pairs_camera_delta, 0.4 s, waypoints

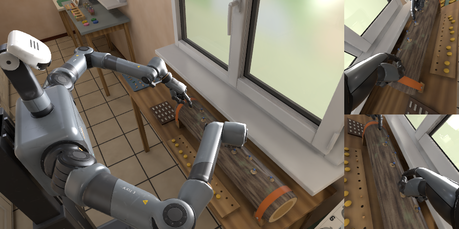R 236 145 969, 8 77 63, 35 -61 71, 0, tips 35 77 95, 30 113 119, 6 40 65, -13 37 59. L 32 -59 1223, 5 73 68, -97 -12 20, 0, tips 35 -78 95, 30 -113 119, 6 -40 65, -13 -37 60. Base. Camera 1802, -10 -74 -67

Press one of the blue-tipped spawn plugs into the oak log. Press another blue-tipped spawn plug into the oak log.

R: position x=+0 y=-9 z=-35 rotation rx=-2.4 ry=-0.7 rz=+0.9 thumb thumb_x=+1 thumb_y=+0 thumb_z=-1 index index_x=-1 index_y=-7 index_z=+3 middle middle_x=+0 middle_y=+0 middle_z=+1 ring ring_x=+0 ring_y=+0 ring_z=+1 | L: position x=+15 y=-17 z=-28 rotation rx=+0.7 ry=-1.5 rz=+2.4 thumb thumb_x=+0 thumb_y=+0 thumb_z=+0 index index_x=+0 index_y=+5 index_z=+2 middle middle_x=+0 middle_y=+0 middle_z=+0 ring ring_x=+0 ring_y=+0 ring_z=+0 | base forward=+0 left=+0 turn_left=+0.0
